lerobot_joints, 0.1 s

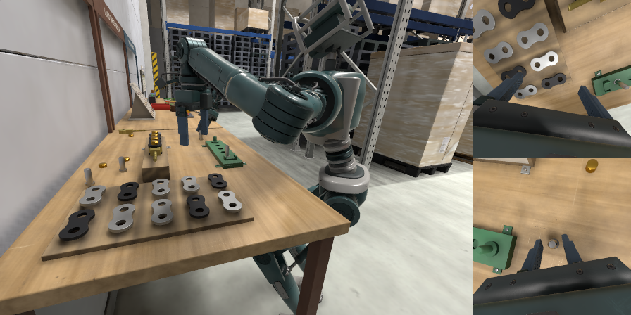R joints 93 16 -101 59 -66 56 -35, 623 -10 51, 17 47 -86, 94 -33 1, 38. L joints 105 96 -81 117 -79 112 34, 301 448 163, 0 -1 -100, 20 -98 1, 110. Torso joints 330. Base. Camera -65 911 307, 43 -84 -33, -88 -46 4
{"right_j1.pos": 92.9, "right_j2.pos": 15.7, "right_j3.pos": -101.3, "right_j4.pos": 58.8, "right_j5.pos": -65.8, "right_j6.pos": 56.4, "right_j7.pos": -34.5, "right_grip.pos": 35, "left_j1.pos": 105.0, "left_j2.pos": 95.7, "left_j3.pos": -80.9, "left_j4.pos": 116.8, "left_j5.pos": -79.4, "left_j6.pos": 111.7, "left_j7.pos": 34.4, "left_grip.pos": 100, "t1.pos": 330.1, "forward.pos": 0.0, "left.pos": 0.0, "turn_left.pos": 0.0}

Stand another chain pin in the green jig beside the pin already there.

{"right_j1.pos": 91.8, "right_j2.pos": 15.6, "right_j3.pos": -101.5, "right_j4.pos": 58.6, "right_j5.pos": -66.2, "right_j6.pos": 55.4, "right_j7.pos": -34.8, "right_grip.pos": 35, "left_j1.pos": 105.0, "left_j2.pos": 95.7, "left_j3.pos": -80.9, "left_j4.pos": 116.8, "left_j5.pos": -79.4, "left_j6.pos": 111.7, "left_j7.pos": 34.4, "left_grip.pos": 100, "t1.pos": 330.1, "forward.pos": 0.0, "left.pos": -0.2, "turn_left.pos": 0.0}
